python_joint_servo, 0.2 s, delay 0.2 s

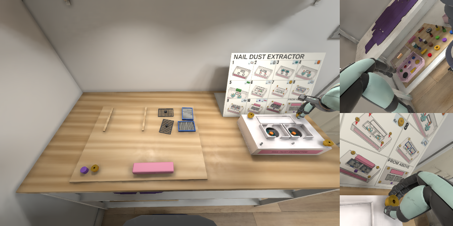R joints 63 92 -68 81 83 -59 78, 544 -585 879, -1 2 -100, 74 -67 -2, 17, tips 13 24 104, 21 53 105, 6 54 106. L joints -37 25 -17 81 39 9 -22, 70 331 469, 0 0 -100, -100 0 0, 81, tips 13 10 103, 18 -89 104, 3 -89 105. Torso joints 195. Base. Head 0 38. Camera 173 -1 1312, 66 0 -75, 0 -100 0
right.servo_j([1.092, 1.607, -1.187, 1.420, 1.451, -1.028, 1.365])
right.gripper.move(0.017)
right.move_thumb(0.013, 0.024, 0.104)
right.move_index(0.021, 0.053, 0.105)
right.move_middle(0.006, 0.054, 0.106)
left.servo_j([-0.643, 0.436, -0.301, 1.419, 0.689, 0.160, -0.389])
left.gripper.move(0.081)
left.move_thumb(0.013, 0.010, 0.103)
left.move_index(0.018, -0.089, 0.104)
left.move_middle(0.003, -0.089, 0.105)
torso.move(0.195)
base.move(0.000, 0.000, 0.000)
head.move(0.000, 0.662)

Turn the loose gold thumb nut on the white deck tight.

right.servo_j([1.259, 1.367, -1.241, 1.193, 1.619, -1.782, 2.365])
right.gripper.move(0.002)
right.move_thumb(0.014, 0.037, 0.101)
right.move_index(0.019, 0.047, 0.104)
right.move_middle(0.005, 0.045, 0.103)
left.servo_j([-0.644, 0.436, -0.300, 1.420, 0.689, 0.160, -0.389])
